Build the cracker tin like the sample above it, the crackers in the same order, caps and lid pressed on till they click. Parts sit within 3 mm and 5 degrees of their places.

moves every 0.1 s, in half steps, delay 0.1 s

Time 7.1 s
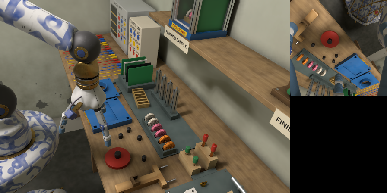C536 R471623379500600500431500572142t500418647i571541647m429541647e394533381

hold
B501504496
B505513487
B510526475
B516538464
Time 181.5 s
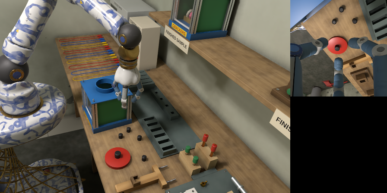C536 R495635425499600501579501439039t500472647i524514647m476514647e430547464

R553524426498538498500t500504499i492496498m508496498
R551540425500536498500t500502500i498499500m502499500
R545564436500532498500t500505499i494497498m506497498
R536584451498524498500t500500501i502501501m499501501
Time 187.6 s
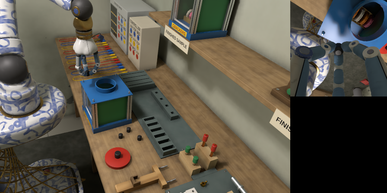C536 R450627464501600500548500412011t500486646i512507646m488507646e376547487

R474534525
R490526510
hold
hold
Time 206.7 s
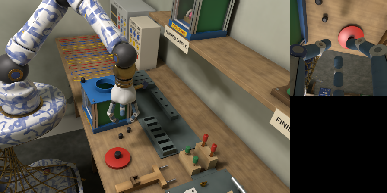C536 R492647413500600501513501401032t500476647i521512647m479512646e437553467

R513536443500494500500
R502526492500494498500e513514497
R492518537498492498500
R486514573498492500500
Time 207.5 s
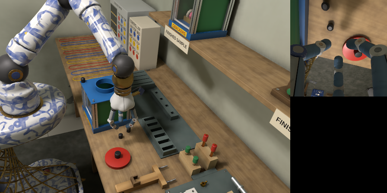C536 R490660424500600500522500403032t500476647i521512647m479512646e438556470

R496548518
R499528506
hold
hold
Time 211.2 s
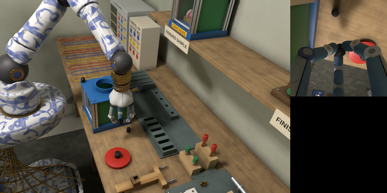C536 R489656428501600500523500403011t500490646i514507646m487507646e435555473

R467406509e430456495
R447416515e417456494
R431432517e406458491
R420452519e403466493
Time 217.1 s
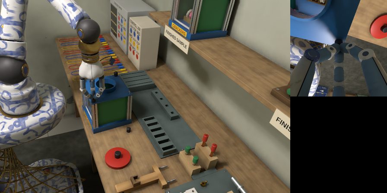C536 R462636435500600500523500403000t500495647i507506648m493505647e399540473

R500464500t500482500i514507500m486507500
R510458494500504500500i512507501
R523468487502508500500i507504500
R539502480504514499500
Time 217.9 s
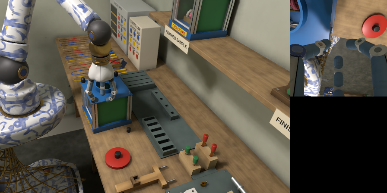C536 R473636429500600504509504400032t500476646i521512646m479512647e411540468

R562576469505524497500
R564578469505524497500
R560576479507524497500e590560493
R551566501507526497500
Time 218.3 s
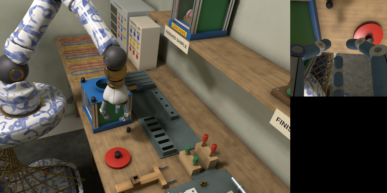C536 R487652423501600507491507401032t500476646i521512646m479512647e433551466

R541552526507528497500
R523534552507526497500
R510522568504520499500
R501524558502514498500
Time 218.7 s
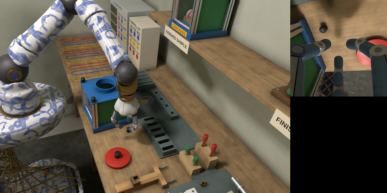C536 R496664428504599512471513405032t500476646i521512646m479512647e443559468

R501530533502508498500
R499520514
R499506504
hold
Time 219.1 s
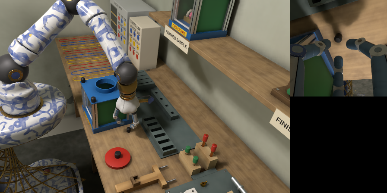C536 R496669436505599513465514407032t500476646i521512646m479512647e443561472

hold
R501514504
R503530507
R503536507
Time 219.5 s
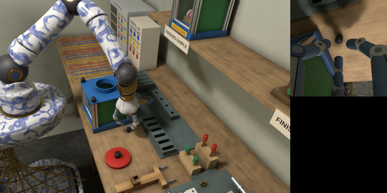C536 R496671437505599513465514407032t500476646i521512646m479512647e443561472

R501534504e517522508
R500532502
R500530500
R500516500
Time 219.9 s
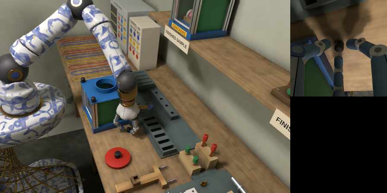C536 R497679438505599513465514407032t500476646i521512646m479512647e447566473

R500504500
hold
hold
Rt500505500i496498500m505497500
hold
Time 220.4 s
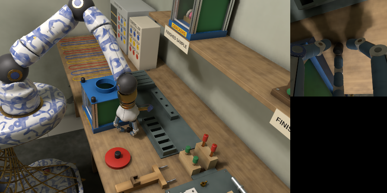C536 R497680438505599513465514407032t500476646i521512646m479512647e448567473

Rt500505500i496498500m505497500
Rt500505500i496497500m505497499
Rt500505500i496497500m505497500
Rt500505500i496497500m505497500
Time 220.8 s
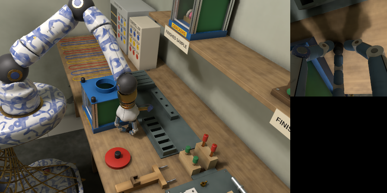C536 R497680438505599513465514407019t500483647i516509647m485508647e448567473

Rt500505500i496498500m505498500
Rt500503498i496498498m505497497
Rt500509495i488493493m513493492
Rt500515491i480489487m520488486
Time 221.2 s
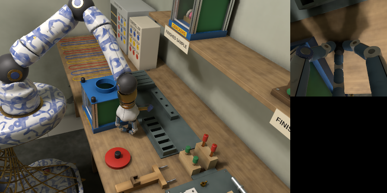C536 R497680438505599513465514407014t500486647i514508647m488507647e448567473

Rt500516491i479488486m521488486
hold
Rm520489487
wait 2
R499478496
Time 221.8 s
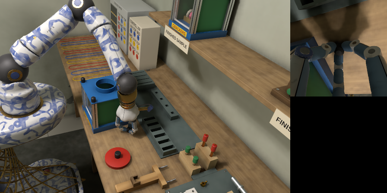C536 R497680438505599513465514407011t500487646i513507646m489506646e448567473

R499460485
R500466463
R502476443
R502466447
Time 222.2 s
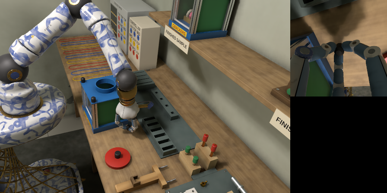C536 R496674434505599513465514407011t500487646i513507646m489506646e446564471

R498446465
R498426502
R498416536e449464526
R498412557
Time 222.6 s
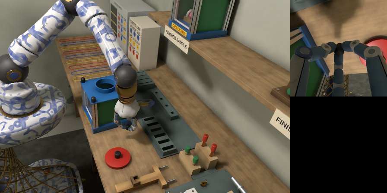C536 R496663427505599513465514407011t500487646i513507646m489506646e443559467

R497412561
R497412561
R497416561
R497424559
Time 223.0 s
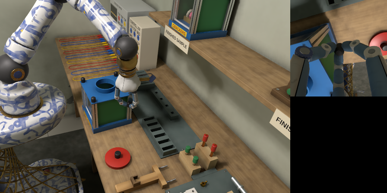C536 R496643440506599513465514407011t500487646i513507646m489506646e429550473

R497442552e464490515
R497476540
R498510526
R501514513
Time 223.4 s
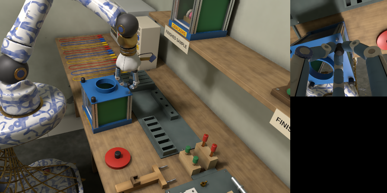C536 R495631451505599513465514407011t500487646i513507646m489506646e421547476

hold
hold
hold
R500512500500500498500
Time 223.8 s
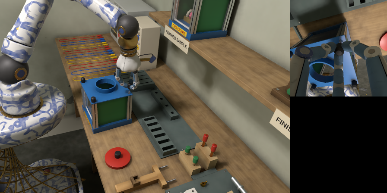C536 R495633452505599513465514407011t500487646i513507646m489506646e421548476

R500522502
R500520500
R500514500
R500512500500500498500
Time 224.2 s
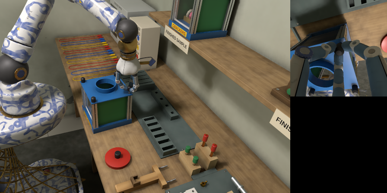C536 R495637452506599513465515407011t500487646i513507646m489506646e422549477

R500510500
R498506500
hold
R500500500
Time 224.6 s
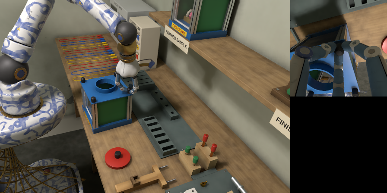C536 R495639452506599514465515407011t500487646i513507646m489506646e422549477

hold
Rt500511495i484492491m515491491
R500504500t500504498i494497497m505497497
R500508500t500499500i501500500m499500500
Rt500499500i501500500m499501500
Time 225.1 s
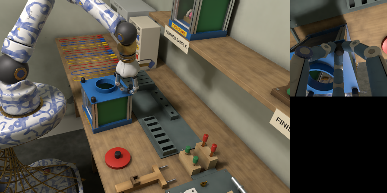C536 R495639453506599514465515407012t500486646i513507646m488506646e422549477

Rt500499500i501501500m499501500
Rt500498500i502501500m499501500
Rt500494500i505503500m494503500
Rt500493500i505503500m494504500
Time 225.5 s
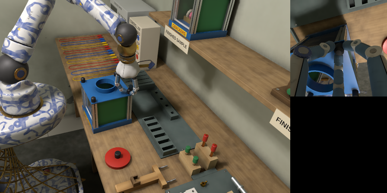C536 R495640453506599514465515407017t500484646i515509646m486508647e423549477

Rt500495500m495503500
hold
hold
R500486500
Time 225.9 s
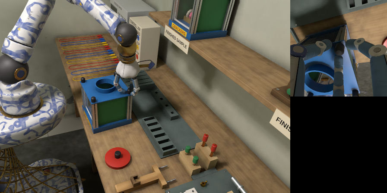C536 R495640453506599514465515407029t500477646i520511646m481511646e423549477

R500472500
R500470500
R500474500
R500484500
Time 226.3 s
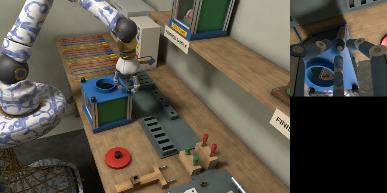C536 R495635453507599514465515407030t500477646i520511646m480511647e421548476

hold
R500500500
hold
R500500500500500502500t500502500i498499500m502499500
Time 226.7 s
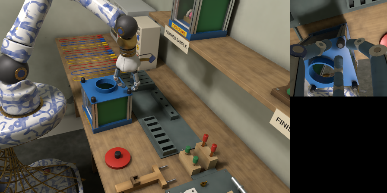C536 R495633452507599514465515407030t500477646i520511646m480511647e420547476

R500502500493500505500t500504500i496498500m504498500
R502504500484500507500t500504500
R502504502482500508500t500504500i496498500m504498500
R502502502484500507500t500504500i496498500m504497500
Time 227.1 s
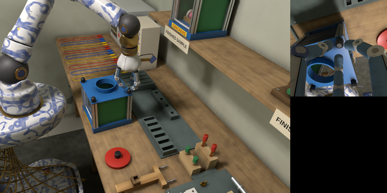C536 R495634452503600506465507407022t500481646i517510646m483510647e421549479

R500500500491500504500t500504500i496498500m504497500
R500500500t500504500i496498500m504497500
Rt500504500i496497500m505498500
Rt500504500i496497500m505498500
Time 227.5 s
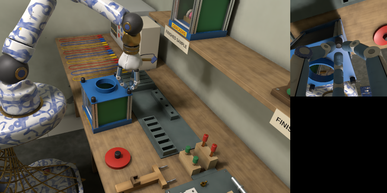C536 R495634452500600500465500406012t500486646i513507647m488507647e422552482

Rt500504500i496497500m505497500
Rt500504500i495498500m505497500
Rt500504501i495498500m505497500
Rt500504501i495497500
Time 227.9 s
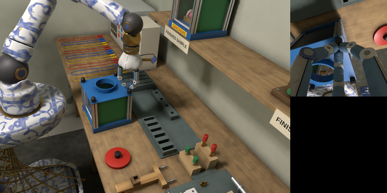C536 R495634452500600500465500406001t500491646i508505647m493504647e422552482

R500506500t500501499i497499498m503498498
R500512500t500505497i493496496m508496496
R500516500t500506497i493496496
R500518500m508495496
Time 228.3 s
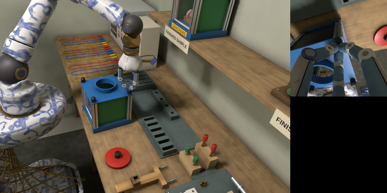C536 R495635452500600500465500406000t500492647i507503647m494503648e423552482

R500526500t500508496i490495495m511494494
R502532502
hold
Rt500508497m511495495
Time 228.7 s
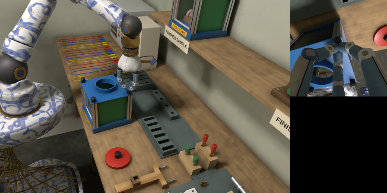C536 R495636452501600500465501406000t500492647i507503647m494502647e423552482

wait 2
R503516503t500505497i492497496m508496496
R502502502t500495499i502502499m498502499
R502482500t500484499i512508499m487508499e495498503
R499464496t500482500i516510500m483510500
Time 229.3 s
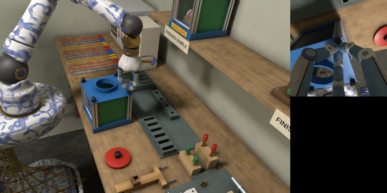C536 R495636452500600500465500406000t500491647i507503647m494503647e423552482

R497470479
R495488458500498500500m492505500
R494512437
R492532418500498500500
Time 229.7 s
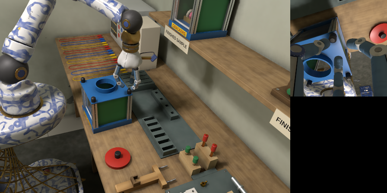C536 R495630447500600501465501406035t500474647i522513647m478512647e422550480

R489542410500496500500
R488542405498496500500
R488542405498496500500
R488544405500496500500e547514463
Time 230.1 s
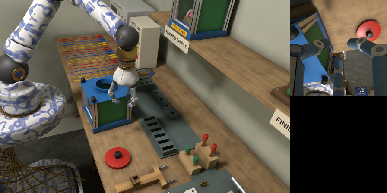C536 R492639428500600501468500405037t500473647i523513647m477513646e429550472

R488550407500496500500
R488558417
R491568430498498500500
R493574447
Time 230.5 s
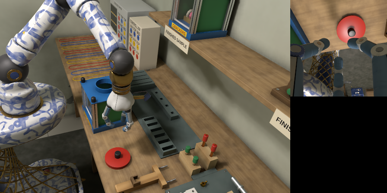C536 R489650408499600501470501405037t500473647i523513647m477513646e440554463

R497566469498498500500
R499552485
R499528496
R498508500
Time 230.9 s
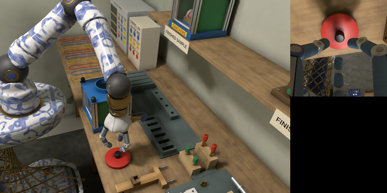C536 R489665400499600500471500404037t500473647i523513647m477513646e449560457

hold
hold
R504522499
R504544499500500498500
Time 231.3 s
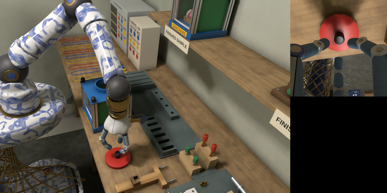C536 R488666400499600500471500404037t500473647i523513647m477513646e449561457

R504550499e524526495
R500542498
R500524500
hold
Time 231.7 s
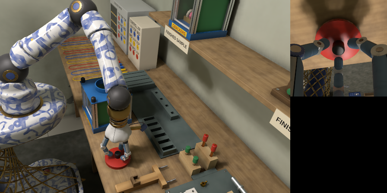C536 R489676400500600500471500404037t500473647i523513647m477513646e454566455

hold
hold
R500500500t500503500i497498500m502499500
Rt500505500i495497500m504498500
Rt500505500
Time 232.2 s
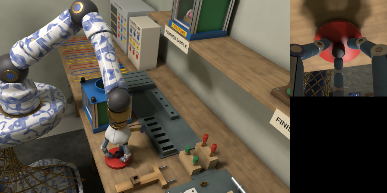C536 R489677400500600500471500404035t500475647i522513647m478513646e454566455

Rt500505500i495497500m504498500
Rt500505500i495497500m504498500
Rt500505500i495497500m504498500
Rt500505500i495497500m504498500
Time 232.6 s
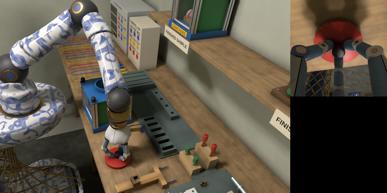C536 R489677400500600500471500404022t500481647i516509647m482510647e454566455

Rt500501500i498499499m501500500
Rt500508496i489494494m510494495
Rt500516491i479488486m520488488
Rt500522488i473484481m526485482
Ri474485482
Rt500520489i475485482
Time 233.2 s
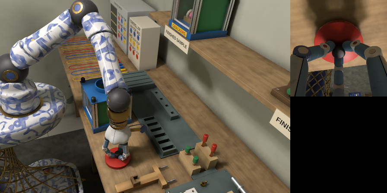C536 R489677400500600500471500404017t500484646i514508646m484509646e454566455

hold
hold
R500474502
R497444503
R493420511
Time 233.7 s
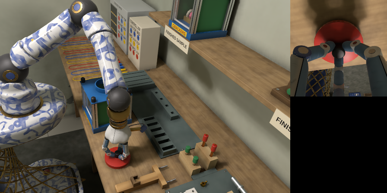C536 R489674400500600500471500404017t500484646i513508646m485509646e453565456

R491408521
R484402533
R480406545e433456534
R476412554
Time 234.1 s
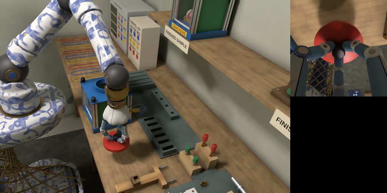C536 R487655404501600500471500404017t500484646i513508646m485509646e441554460

R472414563
R471418567
R470424571
R470434579e419480531
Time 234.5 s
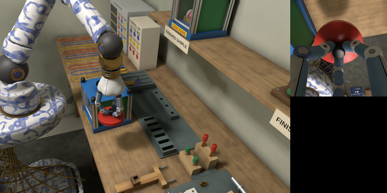C536 R481636417501600500471500404017t500484646i513508646m485509646e423545467

R472448590
R474464599
R475478603
R477492603
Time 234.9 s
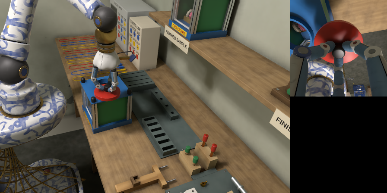C536 R475624436501600500471500404017t500484646i513508646m485509646e406542475

R480500598
R485512577
R491520551
R496514526
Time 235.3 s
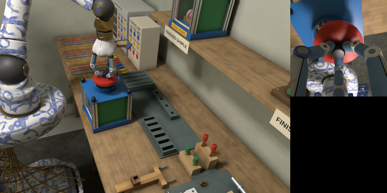C536 R471624457500600500471500404017t500484646i513508646m485509646e396545485

hold
hold
hold
R498510500
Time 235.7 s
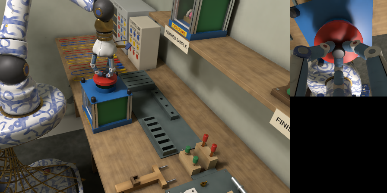C536 R470626460500600500471500404017t500484646i513508646m485509646e395546486

R498522502
R498524502
R500520502
R500516500
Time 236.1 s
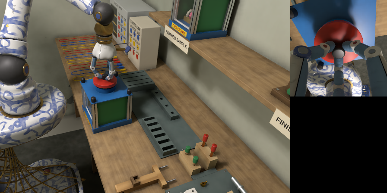C536 R470630460500600500471500404017t500484646i513508646m485509646e396547487

R500512500
R500506500
hold
hold
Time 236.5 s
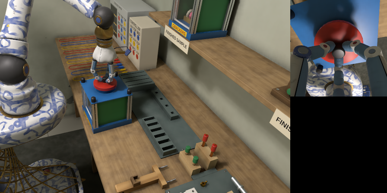C536 R470633460500600500471500404017t500484646i513508646m485509646e397547487

R500508500
R500516500
R500518500m524485484
R500524500
